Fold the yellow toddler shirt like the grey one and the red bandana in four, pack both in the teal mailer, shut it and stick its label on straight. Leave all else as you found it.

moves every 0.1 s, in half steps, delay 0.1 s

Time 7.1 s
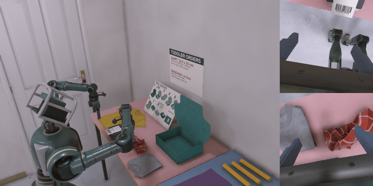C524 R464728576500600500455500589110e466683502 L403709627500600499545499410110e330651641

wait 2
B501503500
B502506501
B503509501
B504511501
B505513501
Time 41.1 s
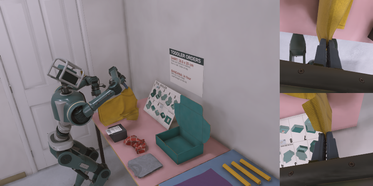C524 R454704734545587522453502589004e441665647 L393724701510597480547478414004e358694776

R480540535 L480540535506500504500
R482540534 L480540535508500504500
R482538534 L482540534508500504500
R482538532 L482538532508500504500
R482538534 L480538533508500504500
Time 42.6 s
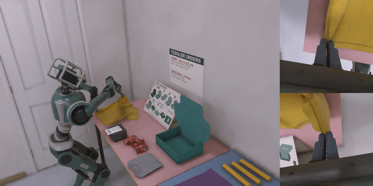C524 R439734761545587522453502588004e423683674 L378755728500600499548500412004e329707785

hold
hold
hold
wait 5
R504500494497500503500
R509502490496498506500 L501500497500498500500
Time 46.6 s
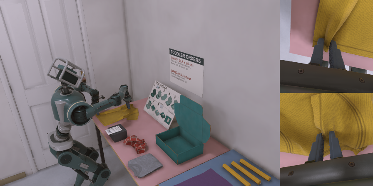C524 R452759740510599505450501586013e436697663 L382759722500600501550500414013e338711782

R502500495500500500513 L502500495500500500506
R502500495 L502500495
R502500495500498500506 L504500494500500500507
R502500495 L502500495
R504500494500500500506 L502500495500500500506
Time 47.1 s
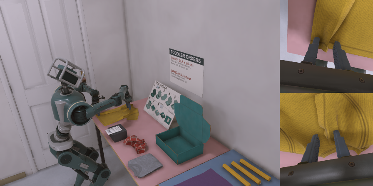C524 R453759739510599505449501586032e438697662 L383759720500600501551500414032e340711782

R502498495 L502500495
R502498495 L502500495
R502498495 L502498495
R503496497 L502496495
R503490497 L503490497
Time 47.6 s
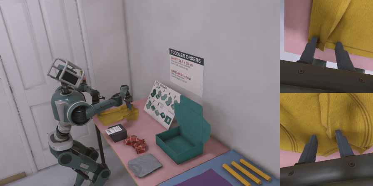C524 R454758737510599505449501586038e439696660 L383759719500600501551501414038e342712781

R502486495 L503486497e507486502
R502486493501500502500 L504486494
R501486491 L503486490
R503484490499500503500 L505482490
R504480488 L505480490
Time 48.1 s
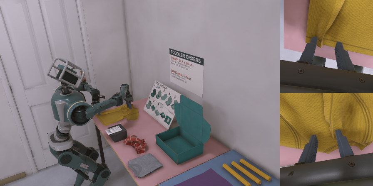C524 R454755736509599505449500586038e440695659 L384755717500600501551500414038e344709781

R505476485499500503500 L506478487
R503474484499500503500 L510474486
R503474480499500503500 L511472483
R505472477499500503500 L510470481
R505468477497500503500 L512468481e530468489
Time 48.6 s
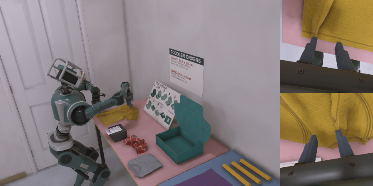C524 R455749732507600504449500586038e443691655 L386749714500600500551500414038e351706779

R505468477 L512470481e528456490
R502480487499500503500 L508482487e516472497
Le506490498
hold
hold
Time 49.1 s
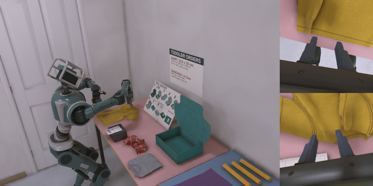C524 R456742727505600502449500586038e445688651 L388743710500600501551501414038e356699777

R494506519503500497492 L502498499
R487514541504500492483 L503498497
R483518548503500490500 L503498497
R486516545504500492485 L502500495
R489516540506500492500 L504500492498500501500
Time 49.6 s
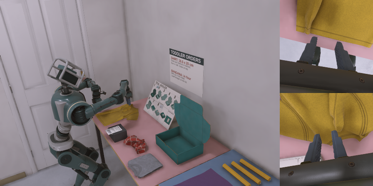C524 R454745736510599505449501586017e440690659 L389742709500600501551501414038e357699776

R489520534506500492495 L504500492
R491520529506500492500 L504500492
R492520526504500492495 L506500492
R495520521504500492500 L507500491499500498500
R495522515502500495500 L506500492
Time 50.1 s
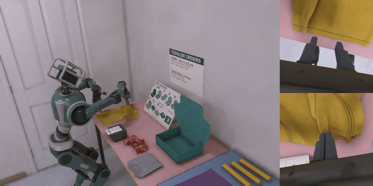C524 R451750743516598508449501586000e436692664 L390743707500600500551500414038e359699775

R498526511501500497500 L507502489
R498528511 L508502487
R499528509 L508504487
R498524505 L508504487
R499518503 L508504487
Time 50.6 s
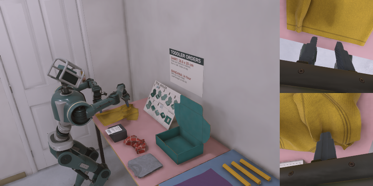C524 R450758747519598509449501586000e433697667 L392743704500600500551499414038e363700773

R502510499 L506502487
R506506494499500503500 L506502487
R510504486 L508502487
R511502483499500503500 L508504487
R510502481499500503500 L508504487
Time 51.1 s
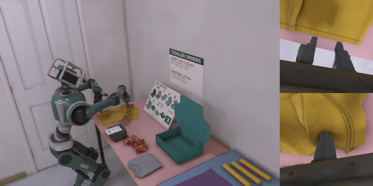C524 R452760745517598509449501586000e434698666 L394744700500600500551499414038e367700770

R510502481499500503500 L508502487
R510502481499500503500 L508502487
R510500481499500503500 L506504487
R509500482499500503500 L506504487
R510500481499500503500 L508504487
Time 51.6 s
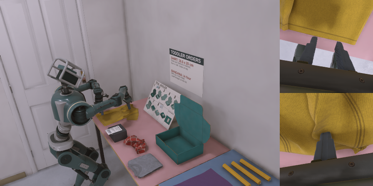C524 R454760740515599508449501586000e438697661 L396745696500600500551499414038e371701767

R510502481499500503500 L508504487
R510500480499500503500 L507504485
R509500478499500503510 L509504482500500500496
R512492473498500505507 L512506481
R512484468496500506509 L514506478500500500495
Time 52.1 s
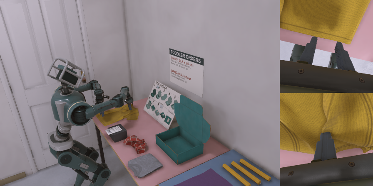C524 R457760734512599507449501586004e443697656 L399746692500600500551500414034e375701763

R513476464496500506500 L515506476
R511472460496500508507 L514508474
R512474456498500507500 L512508479
R513480453498500505505 L509506484
R513486453498500505500 L509504484
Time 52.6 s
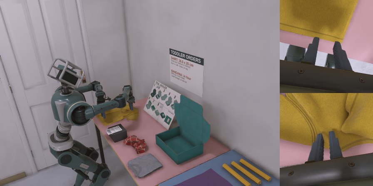C524 R461754723507600504449500586017e449693646 L402748686500600500551500414031e380702757

R513490453498500505503 L508504487
R516492450 L506504487
R516492450497500503504 L507504489
R515492448498500505500 L507504491
R517494445498500505505e514492449 L504504492
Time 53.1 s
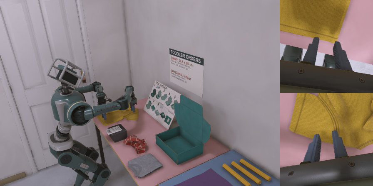C524 R465751710503600502449500586025e454692633 L404749682500600500551500414031e382703754

R517496441e513490447 L502504495
R517498445497500503500 L501504497
R510500467
R502500489 L500500500
hold
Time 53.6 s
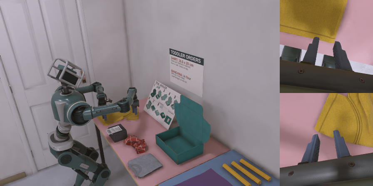C524 R468750698500600500449500586030e456691623 L405750681500600500551500414031e382703754

hold
R500510500 L501508497
R500520500 L501520497
R501528497 L499526498
R501528496 L499528496
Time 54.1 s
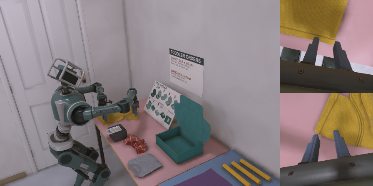C524 R468753697500600500449500586030e456692623 L405753681500600500551500414031e383704753

R501528496 L499528496
R501530497 L501528497501500502500
R499528498 L499526498
R499522498 L499522496
R499512498 L499512498
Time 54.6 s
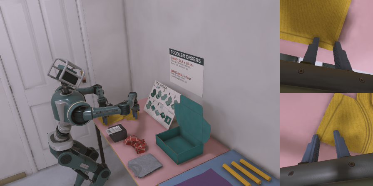C524 R468761697500600500449500586030e456696623 L405760680499600500551500414031e382708753

hold
L500500500
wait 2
R500502500 L500502500
R500506500 L500504500
R500508500 L500506500
